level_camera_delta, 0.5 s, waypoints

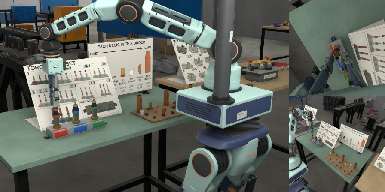R -365 434 1437, -1 100 1, -50 -1 87, 23. Base. Camera 586, 0 28 96, 100 0 0

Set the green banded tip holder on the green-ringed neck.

R510487505500497499499 B500500500
